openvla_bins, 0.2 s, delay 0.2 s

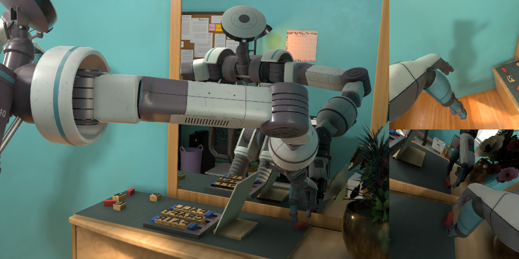R 379 302 1702, -3 98 18, 75 -10 65, 39, tips 21 17 153, 21 99 154, 8 54 93. L -602 -184 1879, -3 98 17, -25 16 -95, 119, tips 22 14 152, 30 -130 154, 6 -130 154. Camera 649, 3 -98 -17

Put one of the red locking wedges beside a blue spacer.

127 135 129 128 129 128 64 128 129 128 128 126 128 128 128 128 128 128 128 128 128 128 255 128 128 128 128 128 128 128 128 128
